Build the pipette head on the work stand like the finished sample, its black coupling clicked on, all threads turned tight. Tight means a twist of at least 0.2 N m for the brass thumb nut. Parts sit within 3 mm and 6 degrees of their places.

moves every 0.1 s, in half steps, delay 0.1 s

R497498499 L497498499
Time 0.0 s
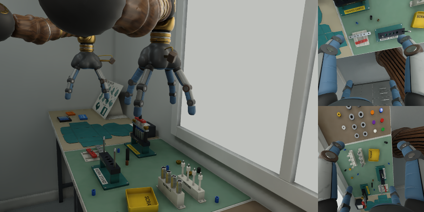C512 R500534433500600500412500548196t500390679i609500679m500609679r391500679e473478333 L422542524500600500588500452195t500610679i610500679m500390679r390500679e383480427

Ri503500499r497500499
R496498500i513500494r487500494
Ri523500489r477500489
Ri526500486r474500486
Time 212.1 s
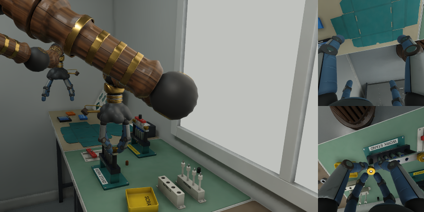C512 R460587478501600500539500592031t500475679i525500679m500525679r475500679e510516387 L348567631500600500588500452195t500610679i610500679m500390679r390500679e364508528

R497498499499398503500
R499498498500398500500
R497498499500398500500e524436527
R497498499500398500500
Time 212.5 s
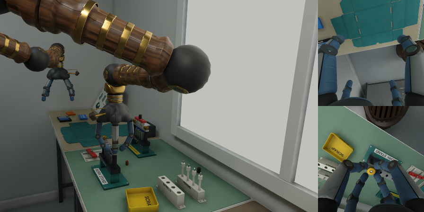C512 R460587478501600500463500593031t500475679i525500679m500525679r475500679e516501392 L348567631500600500588500452195t500610679i610500679m500390679r390500679e364507528

R497498499500398500500
R497498499500398500500
R497496499500398500500
R497496499498398501500t500501500i499500500m500498500r501500500e510440535
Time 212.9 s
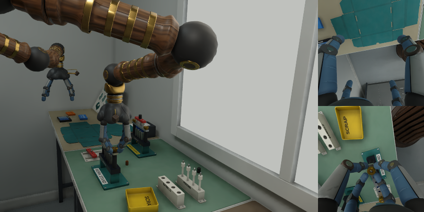C512 R461587478501600500412501548031t500475679i525500679m500525679r475500679e518491396 L348567631500600500588500452195t500610679i610500679m500390679r390500679e364507528

R499498498498398501500t500505500i495500500m500494500r505500500
R497498499500398500500t500505500
R497498499500424500500t500505500i495500500m500494500r506500500
R497498499500466500500t500505500m500499499r506500500
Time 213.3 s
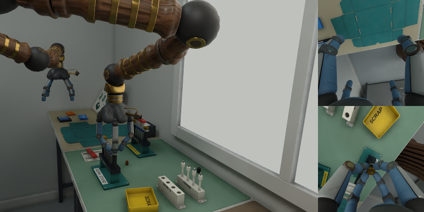C512 R460587478500600500403500474024t500479679i522500679m500522680r478500679e520479402 L348567631500600500588500452195t500610679i610500679m500390679r390500679e364507528

Rt500504498i494500497m501493496r505500497
Rt500508495i487500493m501486492r511501493
Rt500510493i483500490m501481490r515501490
Rt500508495i487500493m501485492r512501493
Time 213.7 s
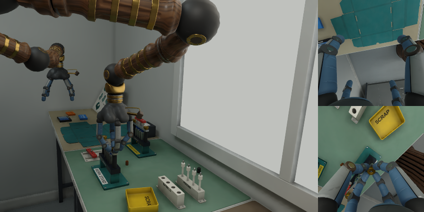C512 R460587478500600500406500467021t500480679i521500679m499521679r480500679e520477403 L348567631500600500588500452195t500610679i610500679m500390679r390500679e364507528

R498496496500510500500i487500493
R499496498500548500500t500508496m501485492e498520494
R497498499500586500500t500509495i486500492m501484491r514501492
R497496499502602499500t500510494i484500491m501482490r516501491
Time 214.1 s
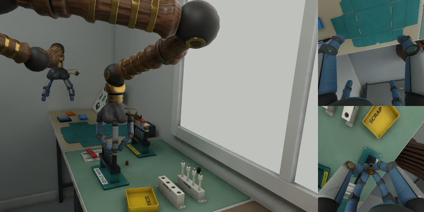C512 R460588478500600500400500501021t500480678i521499679m500521679r480500678e520481400 L348567631500600500588500452195t500610679i610500679m500390679r390500679e364508528

R499496498502602499500t500511494i482501490m501481490r516501491
R497496499500602500500e491552482
R497496499500602500500
R497496499499602498500r516500491
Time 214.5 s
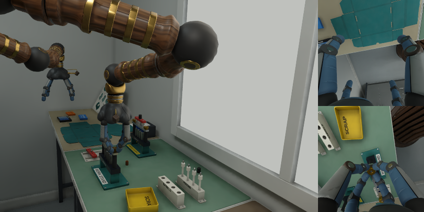C512 R461588478500600500423500564020t500481678i520499679m500521679r481500678e519491395 L348567631500600500588500452195t500610679i610500679m500390679r390500679e364508528

R497496499499602498500
R497498499500602500500
R497496499502604499500e476560484
R497496499501604497500
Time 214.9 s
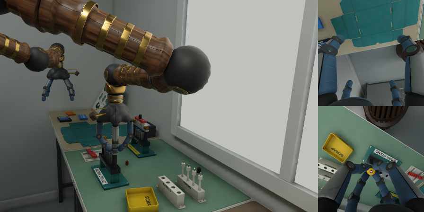C512 R461588478500600500491500600020t500481678i521499679m500520679r481500678e515505390 L348567631500600500588500452195t500610679i610500679m500390679r390500679e364508528

R497496499500602500500
R497496499500602500500e467566488
R498496501499606498500
R498496501499608498500
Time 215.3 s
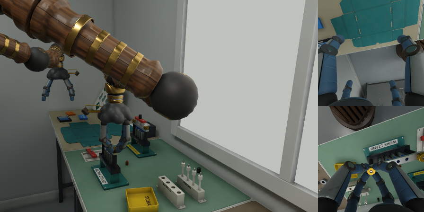C512 R460588478500600500572500569020t500480678i520499679m500520679r481499678e505523384 L348567631500600500588500452195t500610679i610500679m500390679r390500679e364508528

R497498499502608499500e451568492
R497496499502606499500
R498496501499606498500
R498498501499608498500t500506497i491501495m501491495r508501496e435570505
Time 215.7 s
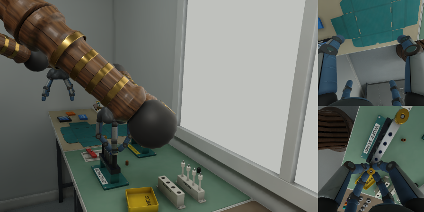C512 R460588478499600500600501504020t500480678i520499679m499520679r481499678e497535382 L348567631500600500588500452195t500610679i610500679m500390679r390500679e364508528

R498496501501608497500t500501500i500500501m500499500r501500500
R497496499501582497500t500499500i501500500m500501500r499500500e447550507
R499498498499540498500t500499500i502500500m500501500
Rt500498499i502500499m500502499r499500499
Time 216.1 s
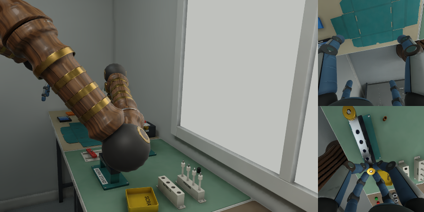C512 R460587478500600500580500441024t500478679i522499679m499522680r479499679e482549381 L348567631500600500588500452195t500610679i610500679m500390679r390500679e363507528

Rt500498499i503500499m500502499r498500499
Rt500497499m500503500r498500499
Rt500498500i502500500m500502500r498500499
R497498499502486499500t500499500r499500500
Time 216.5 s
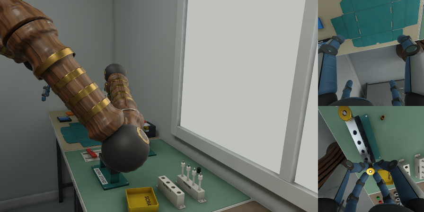C512 R461587478500600500579499439029t500475678i524499678m499524679r476499678e482550382 L348567631500600500588500452195t500610679i610500679m500390679r390500679e363507528

R497498499500444500500m500502500e542464502
R497498499500406500500i501501501r499501501
R497498499500392500500m501501500e575424508
R499498498500392500500
